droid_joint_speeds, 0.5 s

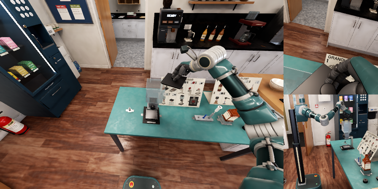R joints 63 48 -42 101 61 -80 57, 619 -164 477, 4 41 -91, 99 -16 -4, 22, tips 15 27 124, 23 65 125, 5 64 125, -11 43 55, -22 42 51. Torso joints 859. Base. Camera 135 1 821, 69 5 -73, 7 -100 0

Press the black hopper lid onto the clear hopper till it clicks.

[0.14, -0.37, -0.13, -0.35, 0.27, 0.07, -0.61, 0.92, 0.000, 0.000, 0.000, 0.000, 0.000, 0.000, 0.000, 0.000, 0.000, 0.000, 0.000, 0.000, 0.000, 0.000, 0.000, -0.001, 0.000, 0.000, 0.000]
